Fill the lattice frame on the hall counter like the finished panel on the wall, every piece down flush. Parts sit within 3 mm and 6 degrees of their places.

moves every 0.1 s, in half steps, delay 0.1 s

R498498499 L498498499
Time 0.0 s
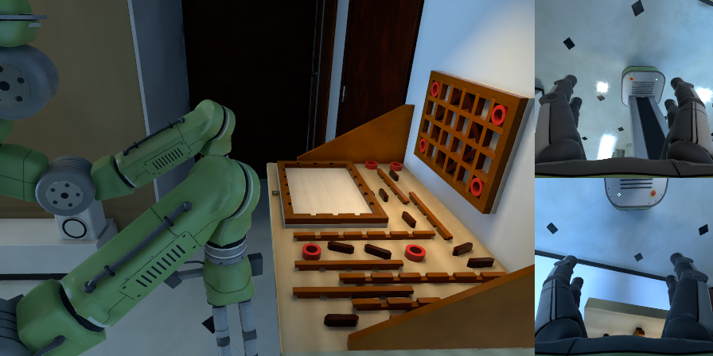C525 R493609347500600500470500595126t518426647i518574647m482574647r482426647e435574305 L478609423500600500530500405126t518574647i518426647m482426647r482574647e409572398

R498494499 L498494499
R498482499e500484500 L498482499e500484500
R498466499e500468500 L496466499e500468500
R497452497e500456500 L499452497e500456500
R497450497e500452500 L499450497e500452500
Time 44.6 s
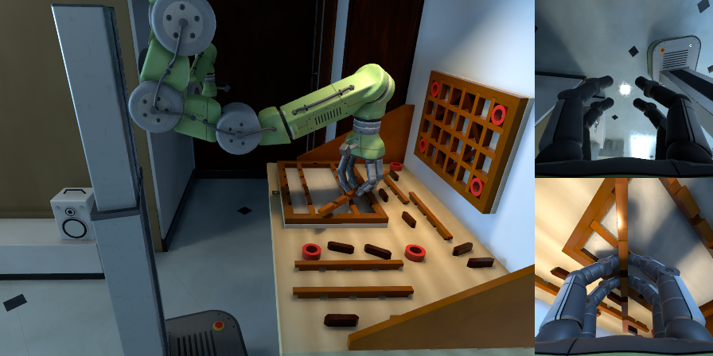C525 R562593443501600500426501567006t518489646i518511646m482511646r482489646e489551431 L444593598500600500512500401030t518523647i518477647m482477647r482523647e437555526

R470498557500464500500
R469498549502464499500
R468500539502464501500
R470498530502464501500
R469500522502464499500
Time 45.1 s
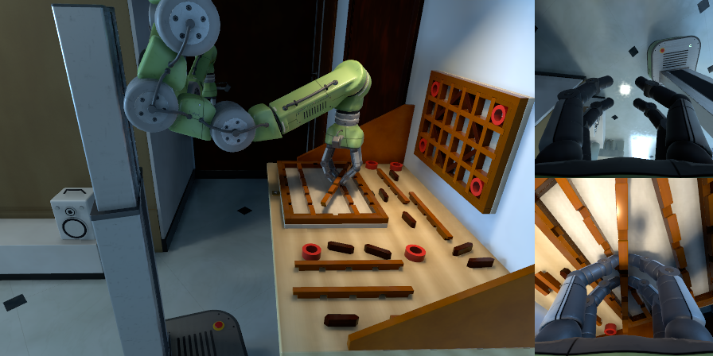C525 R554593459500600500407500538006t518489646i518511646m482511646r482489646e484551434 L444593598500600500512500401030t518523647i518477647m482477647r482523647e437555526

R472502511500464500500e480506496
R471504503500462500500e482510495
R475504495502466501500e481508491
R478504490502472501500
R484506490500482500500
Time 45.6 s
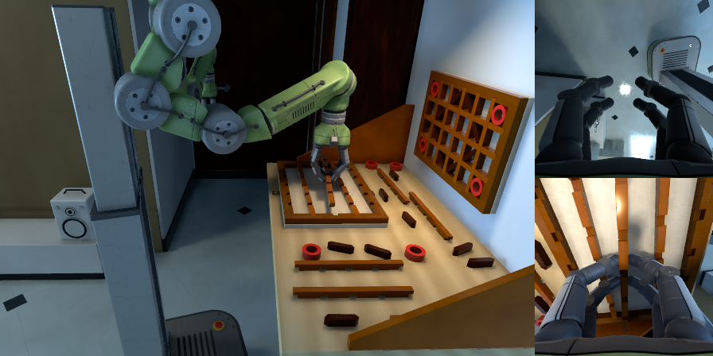C525 R547593462500600500400500504006t518489646i518511646m482511646r482489646e479553432 L444593598500600500512500401030t518523647i518477647m482477647r482523647e437555526

R492506494
R497504497500498500500
hold
hold
hold
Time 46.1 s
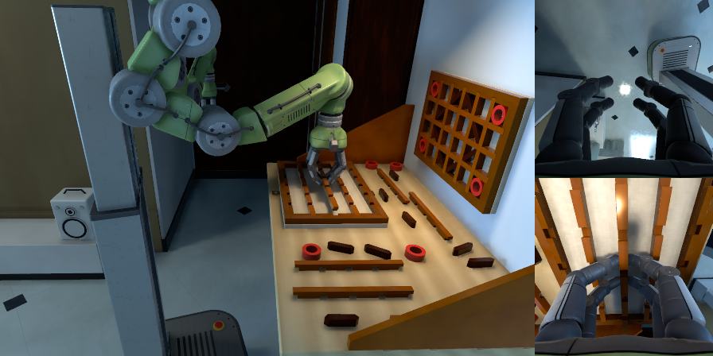C525 R545595461500600500400500496006t518489646i518511646m482511646r482489646e477553431 L444593598500600500512500401030t518523647i518477647m482477647r482523647e437555526

hold
hold
R499500498
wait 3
R499504496
R499508496
R498512499498500501500
R498514499
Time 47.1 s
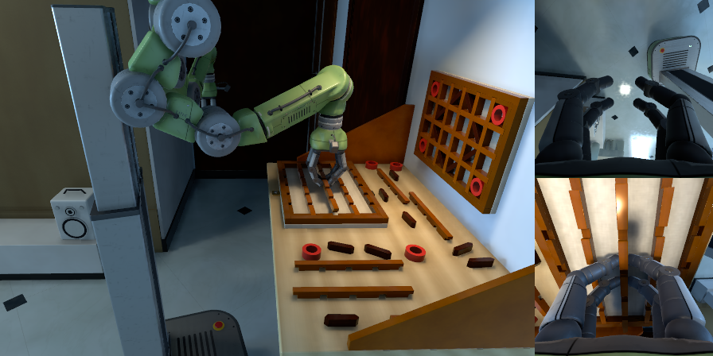C525 R545596460500600500400500496006t518489646i518511646m482511646r482489646e477554431 L444593598500600500512500401030t518523647i518477647m482477647r482523647e437555526

R498512499
R498508499
R499506498
R499506496
R497508497
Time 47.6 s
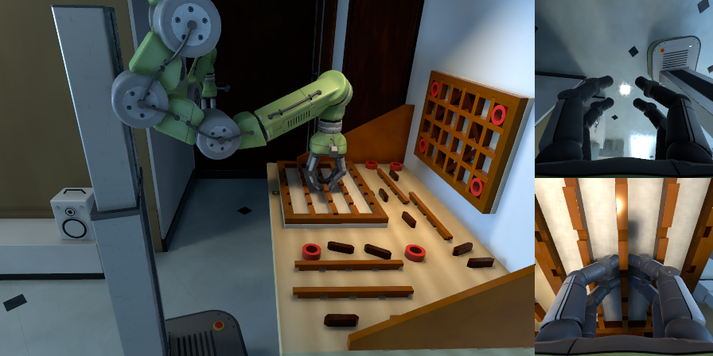C525 R545599460500600500400500496006t518489646i518511646m482511646r482489646e477555432 L444593598500600500512500401030t518523647i518477647m482477647r482523647e437555526

R498510499
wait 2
R498500499t500509496i500486494m500486494r500514494
Rt500503499i500495498m500495498r500505498
Rt500499500i500501500m500501500r500499500
Rt500499500i500501500m500501500r500499500
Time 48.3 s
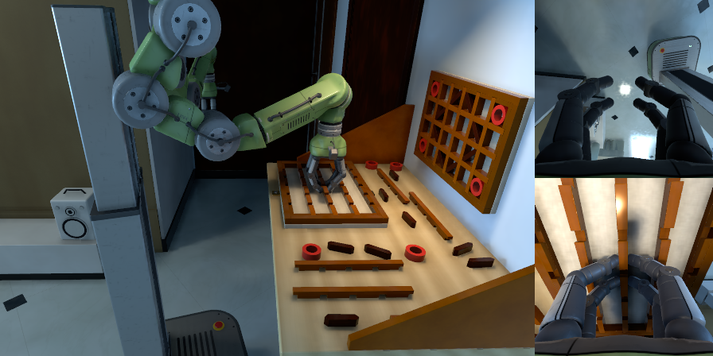C525 R545600460500600500400500496008t518488646i518512646m482512646r482488646e476556431 L444593598500600500512500401030t518523647i518477647m482477647r482523647e437555526

Rt500498500i500502500m500502500r500499500
Rt500498500i500502500m500502500r500498500
Rt500494500i500506500m500507500r500494500
Rt500487500i500511500m500514500r500487500
Rt500485500i500512500m500516500r500484500
R499498498t500486500i500510500m500514500r500485500
Rt500491500i500505500m500509500r500489500
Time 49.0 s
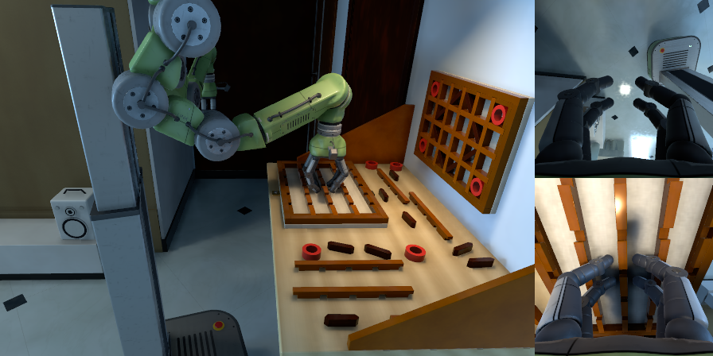C525 R545600460500600500400500496030t518475646i518522646m482524646r482477646e476556431 L444593598500600500512500401030t518523647i518477647m482477647r482523647e437555526

Rt500501500i500501500m500501500r500496500
Rt500505500m500496500r500503500
Rt500506500m500495500r500506500
hold
R498496499t500502500i500497500r500502500
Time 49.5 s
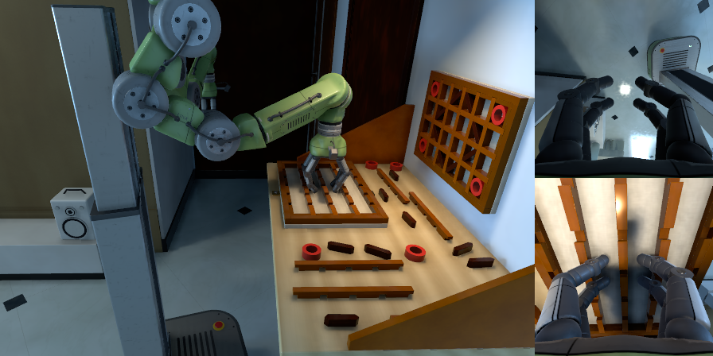C525 R545600460500600499400500496037t518473646i518526646m482528646r482471646e476556431 L444593598500600500512500401030t518523647i518477647m482477647r482523647e437555526

R498482499t500504500i500495500m500496500r500505500
R504470501t500504500m500496500
R522466504t500504500i500495500m500496500
R544472507t500504500i500496500m500496500r500504500
R567482515502498499500t500504500m500496500r500504500
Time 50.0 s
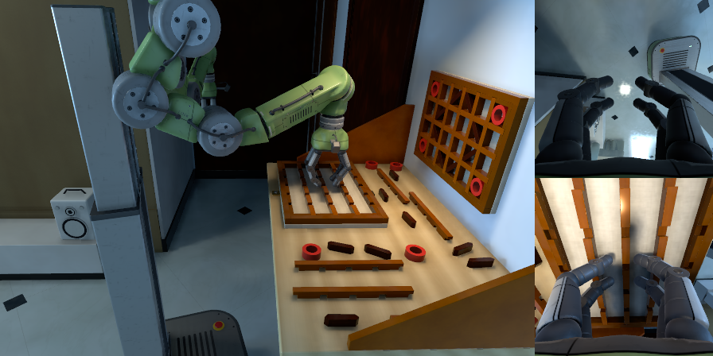C525 R547595461500600500400500496027t518478646i518521646m482523646r482477646e479553432 L444593598500600500512500401030t518523647i518477647m482477647r482523647e437555526

R583492518m500496500
R589496519499498498500i500496499m500497499
R589498519499498498500t500499500i500500501m500500501r500499500
R587498519501498498500t500501500i500498500m500498500r500502500
R587498519501498498500t500507498i500491497m500491497r500509497
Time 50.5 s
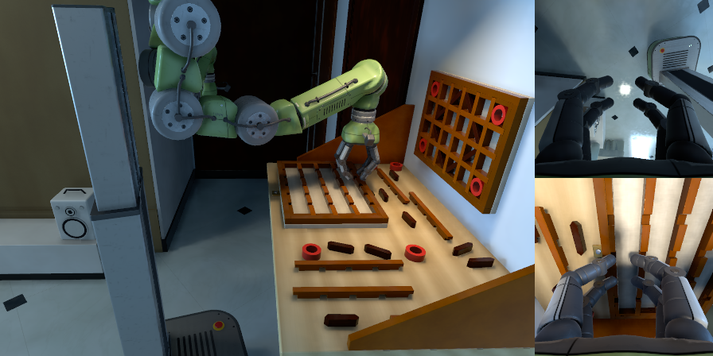C525 R569593466499600499400499494019t518482646i518517646m482518646r482481646e499549440 L444593598500600500512500401030t518523647i518477647m482477647r482523647e437555526

R587498517501498498500t500500501i500501500m500499500r500499501
R584500516t500499501m500502501r500499501
R572504516501498498500i500505502
R554508513t500499500
R526508504
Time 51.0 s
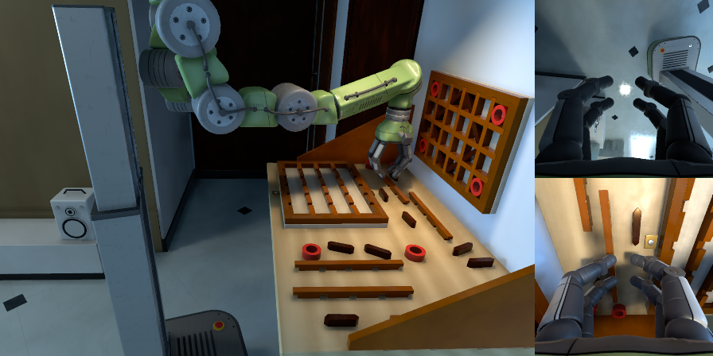C525 R592593471498600500400498492019t518482647i518517646m482517647r482482646e520542446 L444593598500600500512500401030t518523647i518477647m482477647r482523647e437555526

R506506498
R496502499
hold
hold
hold
